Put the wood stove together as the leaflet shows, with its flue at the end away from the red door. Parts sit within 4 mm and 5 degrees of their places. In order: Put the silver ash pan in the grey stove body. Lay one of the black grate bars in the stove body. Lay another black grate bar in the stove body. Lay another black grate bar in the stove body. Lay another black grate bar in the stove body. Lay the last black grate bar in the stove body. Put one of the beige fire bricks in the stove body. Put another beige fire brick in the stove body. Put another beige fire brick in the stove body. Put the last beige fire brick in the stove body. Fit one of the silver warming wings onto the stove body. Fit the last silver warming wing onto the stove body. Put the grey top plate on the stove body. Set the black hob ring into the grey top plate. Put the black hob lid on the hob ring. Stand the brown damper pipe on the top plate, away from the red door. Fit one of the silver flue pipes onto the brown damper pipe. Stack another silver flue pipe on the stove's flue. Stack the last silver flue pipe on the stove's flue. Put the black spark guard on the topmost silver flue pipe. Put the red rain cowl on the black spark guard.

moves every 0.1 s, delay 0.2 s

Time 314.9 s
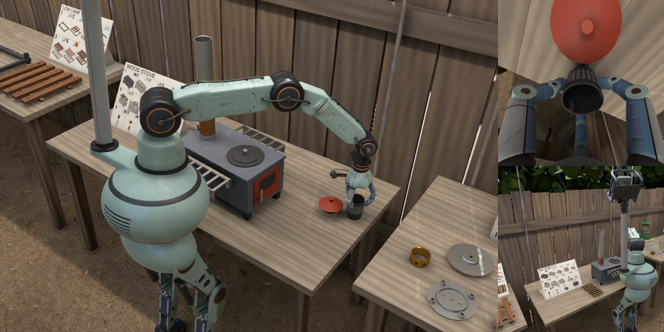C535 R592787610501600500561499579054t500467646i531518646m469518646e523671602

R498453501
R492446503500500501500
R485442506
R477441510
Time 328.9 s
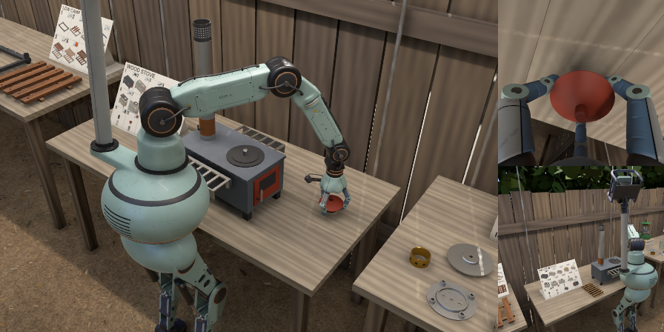C535 R570796615500600500561500580062t500456646i531518645m468518645e520662607

R489445505
R484438507
R480438509
R478439511499501501500
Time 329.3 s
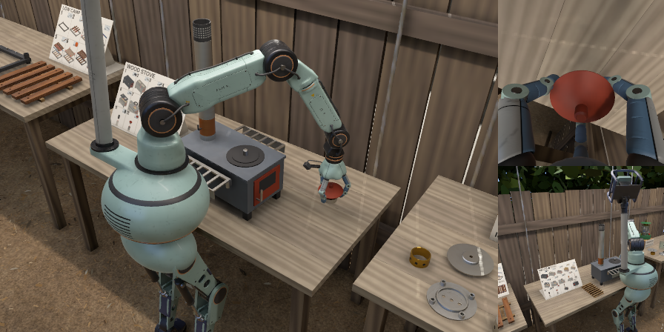C535 R568778616500600500561499580062t500456646i531518645m468518645e516646607

R477440512
R477440512500501501500
R475439513500501501500
R474441513
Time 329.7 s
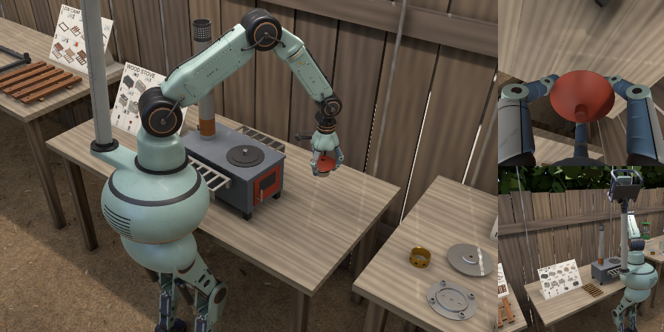C535 R559752620500600500561500579062t500456646i531518645m468518645e502623608

R474442513499501501500
R473440514
R473441514499501502500
R472441514
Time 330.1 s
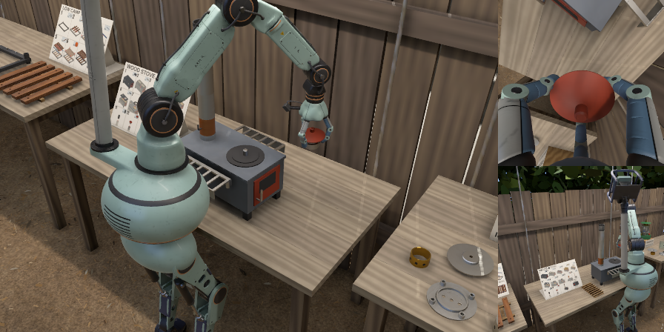C535 R550729625500600500562500578062t500456646i531518645m468518645e485606607

R472441514500501501500
R472442514500501501500
R471442515499501501500
R471442515
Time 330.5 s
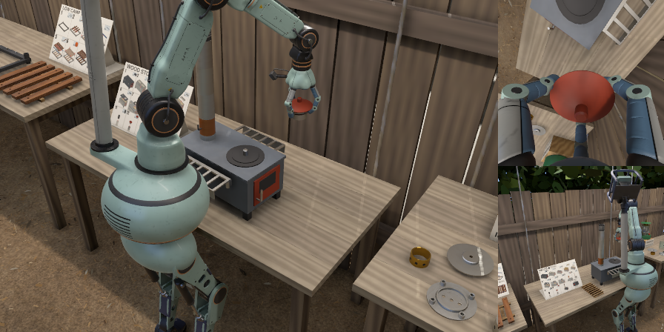C535 R536700632500600499563501577062t500456646i531518645m468518645e466594604

R470442516500501501500
R470444516500501502500i485489495m515491496
R469444516499501502500
R468444517
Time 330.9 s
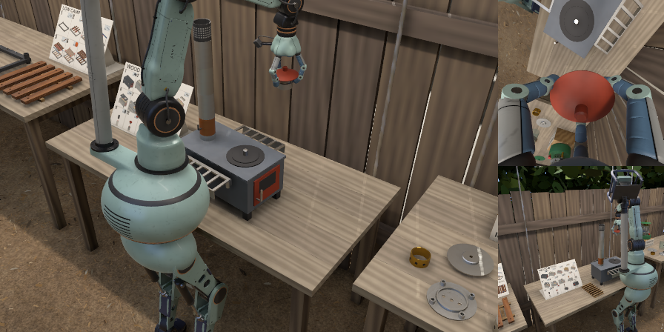C535 R524675638499600498564502576062t500456646i531518645m468518645e450588599

R467444517500501501500
R465446518500501501500
R464448519500501501500
R461451520499501501500
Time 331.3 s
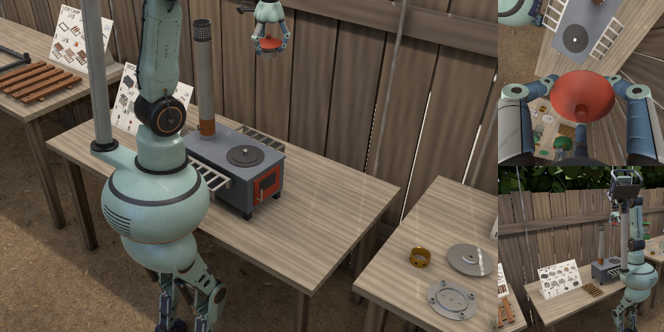C535 R510651645498600497565503576062t500456646i531518645m468518645e441586594

R458456522499501502500
R453467525500501502500
R448478528
R447494528500501501500
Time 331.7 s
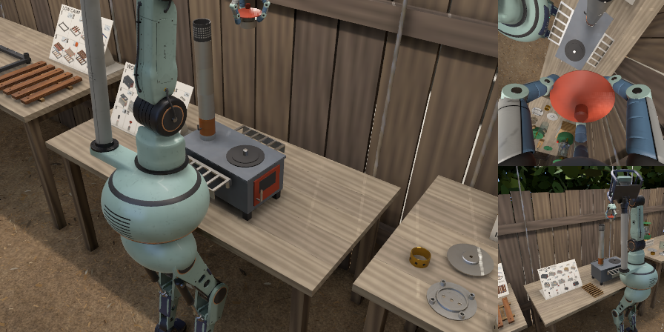C535 R493630654498600496566504575062t500456646i531518645m468518645e437585592

R449507527
R465516519
R483519510
R494513503
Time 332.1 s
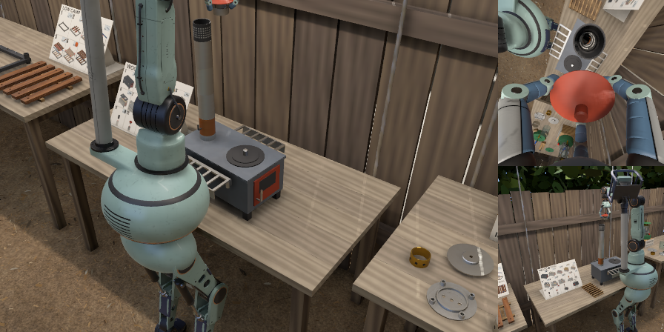C535 R470627665498600496567505574062t500456646i531518645m468518645e436585591

hold
hold
R500500501500500501500
hold
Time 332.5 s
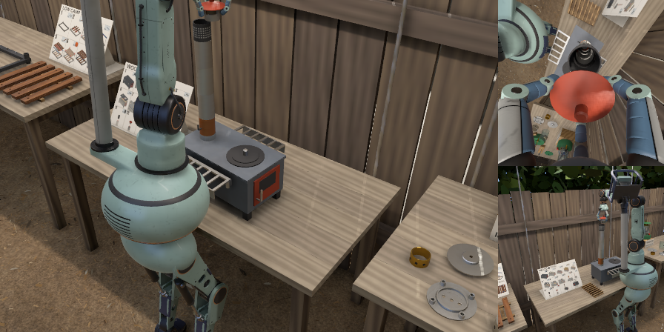C535 R466632667497600496567505574062t500456646i531518645m468518645e436585590

Rm514490496
hold
R498500501
R496501501
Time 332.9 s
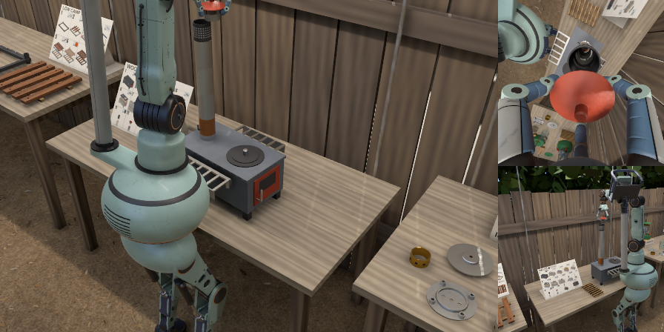C535 R466632668496600496567506574062t500456646i531518645m468518645e436585590

R495501501
R495500501
R495500501500501500500
R495501502
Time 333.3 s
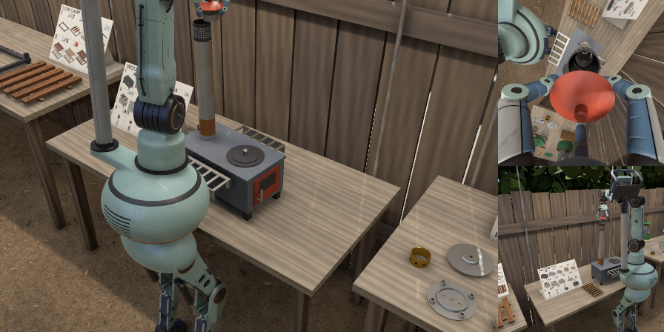C535 R464632668496600496567506574062t500456646i531518645m468518645e436585590

R495501502
R495501501
R495500501
R495500501
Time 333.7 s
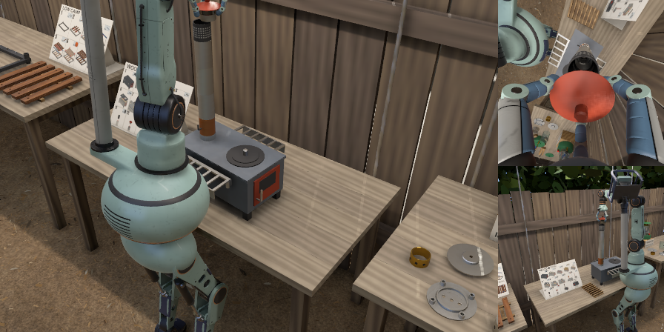C535 R462633669496600496568506573062t500456646i531518645m468518645e436585590

R495500502
R495501502
R495501501
R495500501
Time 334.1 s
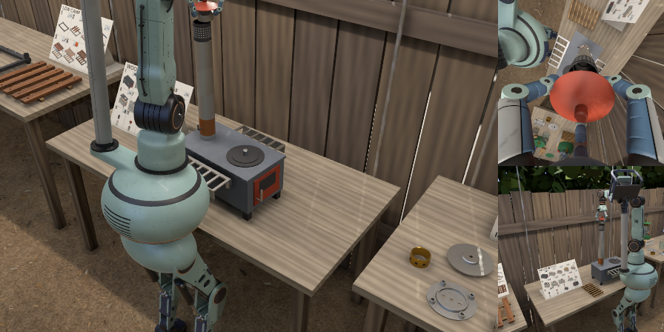C535 R460633669496600496568506573062t500456646i531518645m468518645e436585590

R495500501
R495502501
R497503501
R499504501
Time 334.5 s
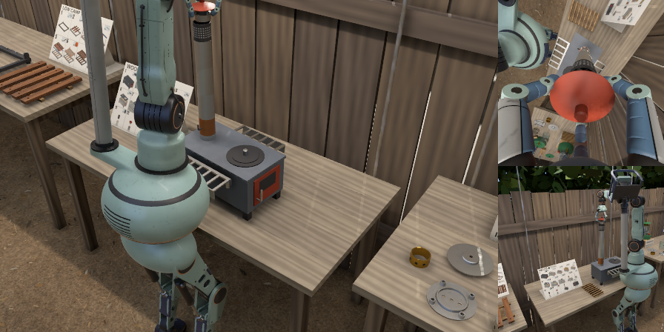C535 R457633670496600496568506573062t500456646i531518645m468518645e436585590

R500505500
R500506500
R500505500
R501505500
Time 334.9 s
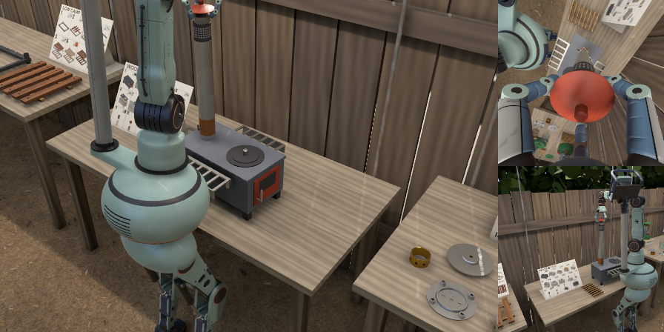C535 R457635670496600496568506573062t500456646i531518645m468518645e436585589

R501505500
R500505500
R500505500
R500505500
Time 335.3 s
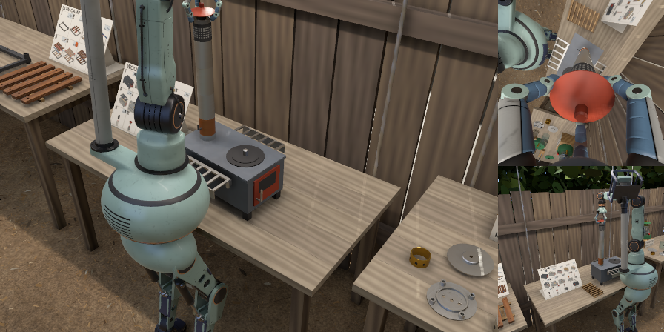C535 R457638670496600496568506573062t500456646i531518645m468518645e435585589

R500505500
R500505500
hold
hold
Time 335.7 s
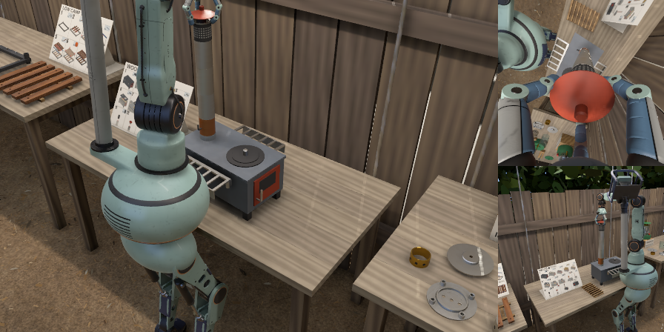C535 R457640670496600496568506573062t500456646i531518645m468518645e435585589

R500500500
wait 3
R500500500
hold
Rt501513497m515492496
hold
Ri485490496m514493497
Rt500506500i493495499m507496499
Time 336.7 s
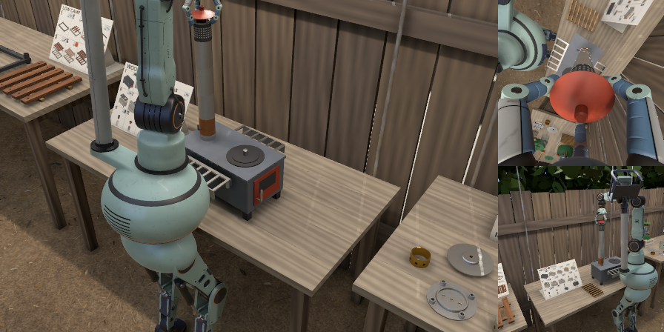C535 R457640670496600496568506573061t500457645i531518645m468518645e435585589

Rt500499500i500500501m500499500
Rt500497500i502501500m498500500
Rt500496500i503502500m496501500
Rt500489500i513507500m487507500
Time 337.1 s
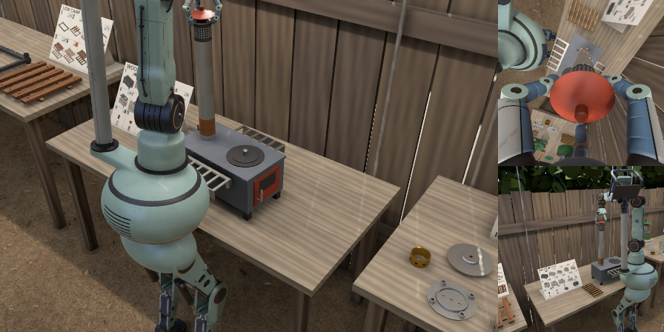C535 R457640670496600496568506573065t500455646i533519646m467519646e435585589

Rt500477500i525514500m476514500
Rt500469500i530518500m470518500
Rt500475501i526516500m475516500
Rt500489501
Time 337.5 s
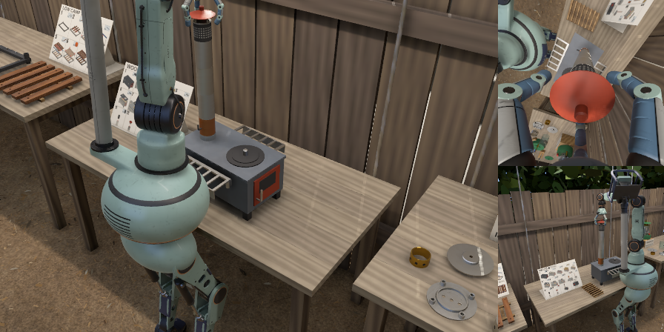C535 R457640670496600496568506573103t500437646i551528647m449528647e435585589

Rt500496500m494504500
Rt500498499
Rt500498499
Rt500499500
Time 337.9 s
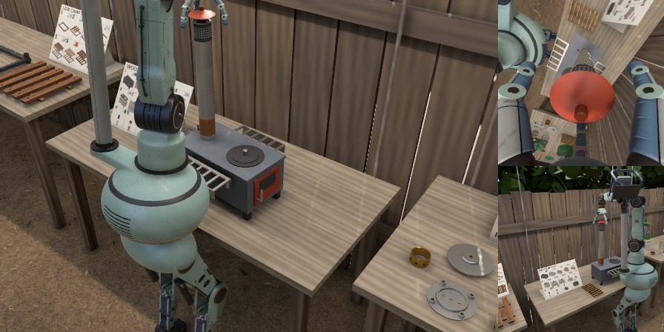C535 R457640670496600496568506573142t500419647i571541647m429541646e435585589

Rt500501500
hold
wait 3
R500494500501500499500
R500485500503500499500
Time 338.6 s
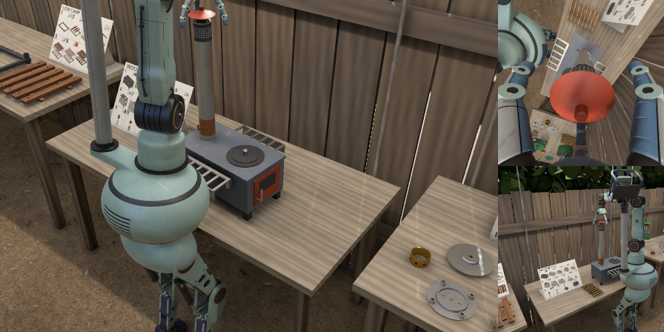C535 R457640670496600496568506573142t500418646i571541647m429541647e435585589

R499477499505500498500
R500473498506500498500
R502474486506500498500
R506478469505500499500
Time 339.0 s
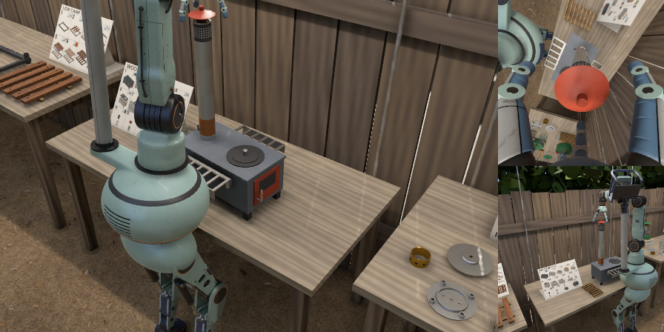C535 R457633670498600501568500573142t500418646i571541647m429541647e435585587

R509485453503500499500
R511493443
R511497439
R511498440
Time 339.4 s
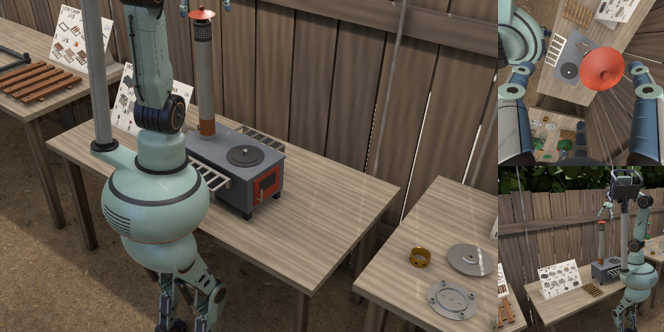C535 R460624655500600508568494573142t500418646i571541647m429541647e430585574

R509499451
R507499464
R504500480
R502500493
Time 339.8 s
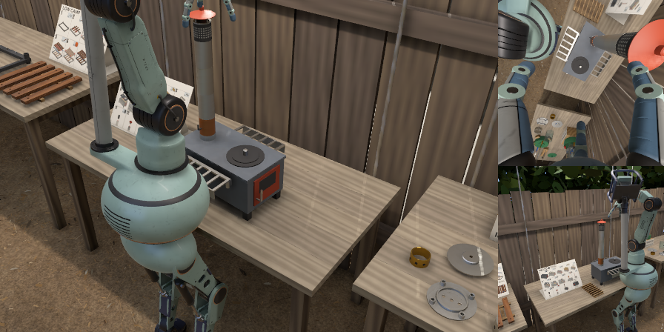C535 R464623632500600509568494573142t500418646i571541647m429541647e415589562

hold
hold
hold
hold
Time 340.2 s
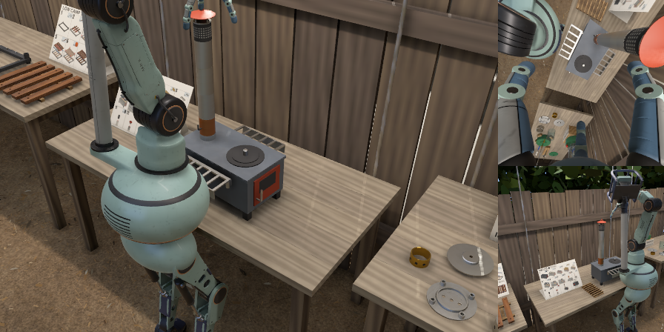C535 R465623629500600508568494573142t500418646i571541647m429541647e410590562

hold
hold
hold
hold
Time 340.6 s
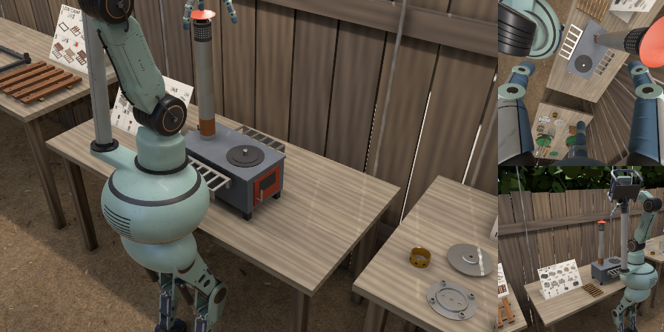C535 R465623629500600508568494573142t500418646i571541647m429541647e411590562

hold
hold
hold
hold
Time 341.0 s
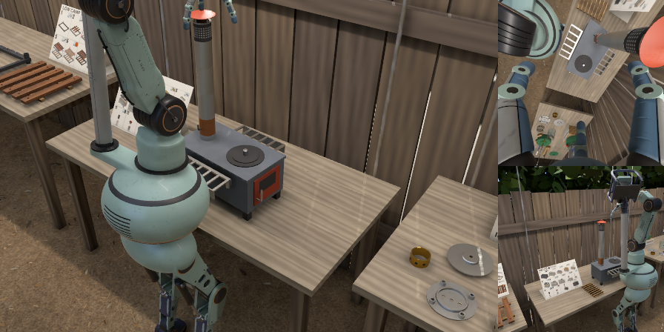C535 R465623629500600508568494573142t500418646i571541647m429541647e411590562

done
